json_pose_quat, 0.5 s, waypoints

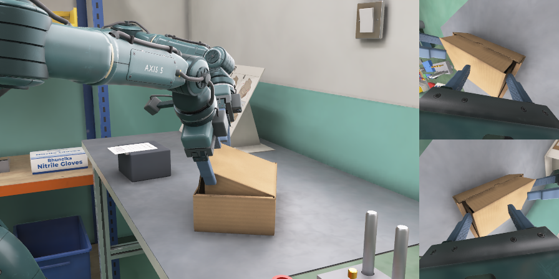R 533 1 130, 18 53 -83, 10 83 55, 80. L 557 159 126, 6 -55 -84, 10 84 -54, 81. Base. Camera 555 -816 358, -3 97 -22, 100 3 -1
{"right": {"position": [0.533, 0.001, 0.130], "rotation": [0.074, 0.075, 0.953, 0.284], "gripper": 0.080}, "left": {"position": [0.557, 0.159, 0.126], "rotation": [0.042, 0.041, 0.957, -0.284], "gripper": 0.081}, "base": [0.000, 0.000, 0.000]}

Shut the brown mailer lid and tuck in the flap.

{"right": {"position": [0.542, 0.002, 0.154], "rotation": [0.017, 0.056, 0.955, 0.290]}, "left": {"position": [0.565, 0.156, 0.149], "rotation": [-0.018, 0.061, 0.956, -0.285], "gripper": 0.080}}
